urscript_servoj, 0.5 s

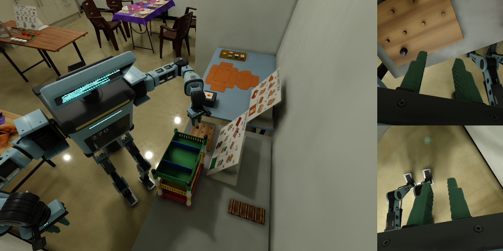R joints 118 68 -74 113 -80 108 -133, 424 -356 357, -1 1 -100, 0 -100 -1, 22. L joints 108 92 -88 124 88 -86 23, 349 446 217, 0 -1 -100, -16 -99 1, 37. Torso joints 432. Base. Camera 853 -142 1070, -46 47 -75, 72 70 0
servoj([2.0596, 1.1908, -1.2869, 1.9800, -1.3888, 1.8805, -2.3139]) # right
rq_move(205) # right
servoj([1.8816, 1.6069, -1.5411, 2.1658, 1.5424, -1.5033, 0.3999]) # left
rq_move(170) # left
set_torso([0.432])
set_base([0.000, 0.000, 0.0000])

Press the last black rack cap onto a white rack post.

servoj([2.0671, 1.1894, -1.2826, 1.9792, -1.3852, 1.8871, -2.3120]) # right
servoj([1.7733, 1.7816, -1.7306, 2.0972, 1.4269, -1.2175, 0.1836]) # left
set_torso([0.430])
set_base([0.000, 0.000, -0.0001])
